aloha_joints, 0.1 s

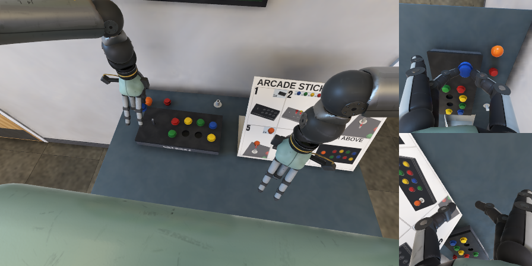R joints 102 47 -115 137 -73 -6 18, 357 -200 924, 0 1 -100, -94 35 0, 37, tips 0 -28 145, 23 98 133, 0 26 146, -23 98 133. L joints 101 47 -114 100 -73 4 -38, 527 283 922, 0 0 -100, 100 -1 0, 18, tips 0 18 144, 23 -85 143, 0 -18 146, -23 -82 143. Torso joints 763. Base. Head 8 60. Camera 121 10 1473, 49 7 -87, 14 -99 0
[1.763, 0.812, -1.996, 1.750, -1.270, 0.078, -0.661, 0.15, 0.000, 0.018, 0.144, 0.023, -0.085, 0.143, 0.000, -0.018, 0.146, -0.023, -0.082, 0.143, 1.786, 0.818, -2.005, 2.393, -1.267, -0.105, 0.316, 0.29, 0.000, -0.028, 0.145, 0.023, 0.098, 0.133, 0.000, 0.026, 0.146, -0.023, 0.098, 0.133, 0.763, 0.000, 0.000, 0.000, 0.139, 1.045]

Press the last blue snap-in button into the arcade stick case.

[1.754, 0.744, -1.980, 1.816, -1.266, 0.064, -0.530, 0.03, 0.000, 0.006, 0.140, 0.023, -0.089, 0.140, 0.000, 0.001, 0.138, -0.023, -0.079, 0.144, 1.780, 0.817, -2.007, 2.391, -1.264, -0.112, 0.314, 0.29, 0.000, -0.028, 0.145, 0.023, 0.102, 0.130, 0.000, 0.026, 0.146, -0.023, 0.102, 0.129, 0.766, 0.000, 0.000, 0.000, 0.137, 1.042]
